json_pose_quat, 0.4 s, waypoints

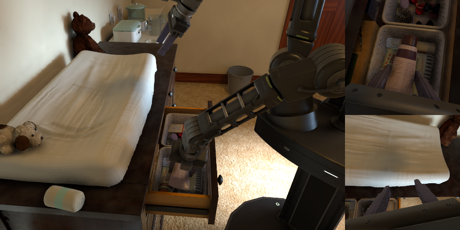R 258 -612 397, 24 -50 -83, -54 -78 31, 62. L 414 -308 71, -11 -36 -93, -67 71 -20, 60. Camera 852 166 746, -53 -63 -56, -77 64 0
{"right": {"position": [0.258, -0.612, 0.397], "rotation": [0.219, 0.926, -0.245, 0.188], "gripper": 0.062}, "left": {"position": [0.414, -0.308, 0.071], "rotation": [0.118, 0.347, -0.918, 0.151], "gripper": 0.060}}

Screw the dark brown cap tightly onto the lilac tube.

{"right": {"position": [0.259, -0.611, 0.397]}, "left": {"position": [0.414, -0.308, 0.072], "rotation": [0.122, 0.348, -0.917, 0.154], "gripper": 0.056}}
